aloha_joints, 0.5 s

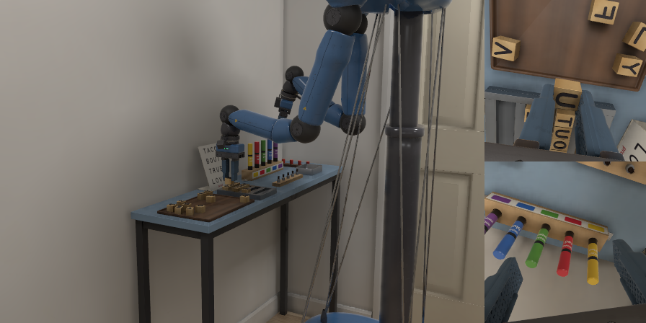R joints 26 -9 137 0 -110 -35, 372 -357 224, 29 -14 -95, -13 97 -19, 94. L joints -26 14 86 0 -100 -82, 482 24 83, 1 1 -100, 95 -30 0, 25. Torso joints 765. Base. Camera -67 2035 531, 24 -95 -18, -97 -24 0
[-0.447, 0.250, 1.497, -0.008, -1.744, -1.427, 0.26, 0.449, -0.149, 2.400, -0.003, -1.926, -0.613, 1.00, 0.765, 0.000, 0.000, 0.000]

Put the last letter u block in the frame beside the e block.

[-0.645, 0.222, 1.490, 0.004, -1.712, -1.213, 0.00, 0.448, -0.149, 2.400, -0.004, -1.926, -0.611, 1.00, 0.765, 0.000, 0.000, 0.000]
